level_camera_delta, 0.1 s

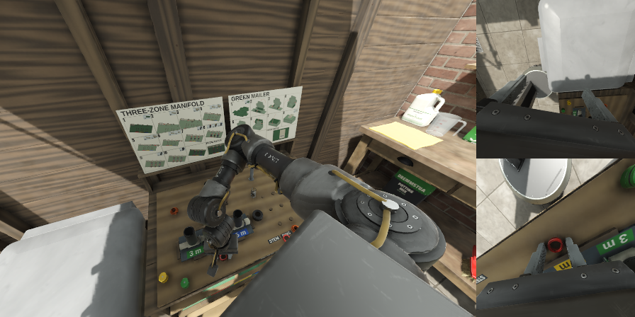R -57 662 228, 0 100 1, -100 0 -4, 39. L -522 345 -22, 0 100 0, -7 0 100, 110. Base. Camera 691, 0 64 77, 100 0 0

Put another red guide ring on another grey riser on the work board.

R500500500500500500486 L500500500 B500500500
